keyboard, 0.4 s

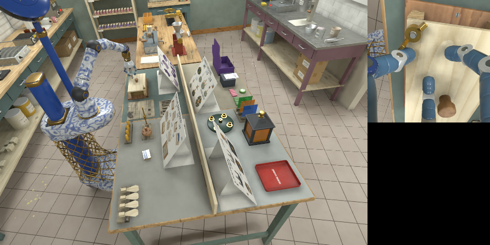R -533 990 1671, 1 100 0, 97 -1 -25, 43, tips 0 -27 146, 27 16 147, -27 15 147. Base. Camera 1095, -4 70 72, 100 6 0

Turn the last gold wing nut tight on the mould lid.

> a9 f1 w35 z2 thumb 0 -2 1
